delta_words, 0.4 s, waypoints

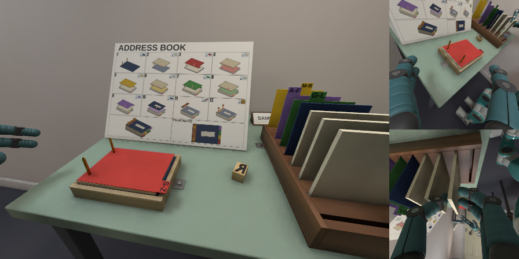R 250 90 140, -54 80 26, -27 12 -95, 13, tips 0 -15 145, 12 14 146, -12 14 147. L -284 127 197, 79 44 44, 57 -26 -77, 126, tips 0 75 145, 12 -74 147, -12 -74 147. Base. Head 6 27. Camera 233, 0 45 89, 100 0 0

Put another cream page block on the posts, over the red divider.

R left 2 down 1 away 1 close 7t500503500i500496500m500496500 L right 0 B500500500
